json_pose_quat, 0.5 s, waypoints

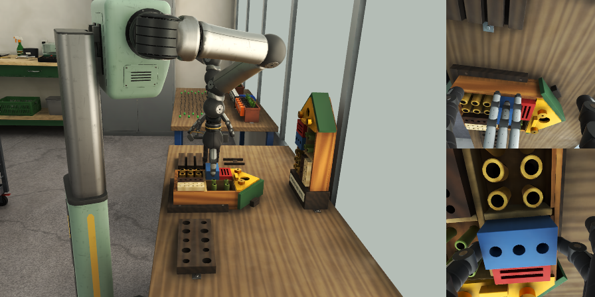R 350 25 104, 1 1 -100, 35 94 1, 77, tips 0 -50 145, 23 79 145, 0 45 147, -23 78 145. L 427 183 181, -9 -30 -95, 96 -29 0, 126, tips 0 76 145, 23 -102 130, 0 -74 147, -23 -102 129. Base. Camera -209 -1212 659, 41 85 -33, 90 -43 4
{"right": {"position": [0.350, 0.025, 0.104], "rotation": [0.003, 0.176, 0.984, 0.004], "gripper": 0.077, "thumb": [0.000, -0.050, 0.145], "index": [0.023, 0.079, 0.145], "middle": [0.000, 0.045, 0.147], "ring": [-0.023, 0.078, 0.145]}, "left": {"position": [0.427, 0.183, 0.181], "rotation": [0.095, 0.792, 0.590, -0.124], "gripper": 0.126, "thumb": [0.000, 0.076, 0.145], "index": [0.023, -0.102, 0.130], "middle": [0.000, -0.074, 0.147], "ring": [-0.023, -0.102, 0.129]}, "base": [0.000, 0.000, 0.000]}

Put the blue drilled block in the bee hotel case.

{"right": {"position": [0.349, 0.025, 0.091], "gripper": 0.062, "thumb": [0.000, -0.023, 0.142], "index": [0.023, 0.080, 0.145], "middle": [0.000, 0.007, 0.138]}, "left": {"rotation": [0.094, 0.792, 0.590, -0.124], "thumb": [0.000, 0.076, 0.144], "index": [0.023, -0.102, 0.129], "middle": [0.000, -0.074, 0.146]}}
